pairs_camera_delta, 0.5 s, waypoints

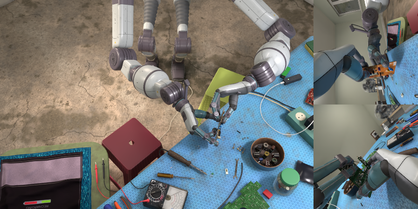R 246 105 1518, 94 35 0, -29 76 -58, 72, tips 21 -6 154, 22 120 155, 7 51 138. L 253 52 1475, -29 93 -22, 95 31 8, 1, tips 22 -45 153, 30 -63 155, 6 -69 154. Camera 1397, 0 -56 -83

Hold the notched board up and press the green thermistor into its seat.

R: position x=+0 y=-1 z=+0 rotation rx=-0.4 ry=-0.1 rz=+0.0 grip=-15 thumb thumb_x=+0 thumb_y=+32 thumb_z=+3 index index_x=+1 index_y=-34 index_z=+2 middle middle_x=+0 middle_y=+1 middle_z=+1 | L: position x=+0 y=+1 z=+0 grip=+9 thumb thumb_x=+0 thumb_y=+5 thumb_z=+0 index index_x=+0 index_y=-7 index_z=+0 middle middle_x=+0 middle_y=-5 middle_z=+0
